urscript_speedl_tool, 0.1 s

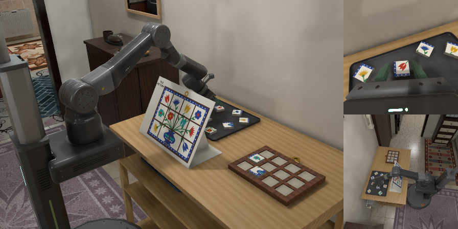R 212 801 1726, 67 71 23, 32 0 -95, 60. Base. Camera 854, -3 45 89, 100 6 0

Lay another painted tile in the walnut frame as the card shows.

speedl(in_tool([-0.048, 0.007, 0.073, 0.00, 0.00, 0.00]), a=5)
rq_move(116)
set_base([0.000, 0.000, 0.00])
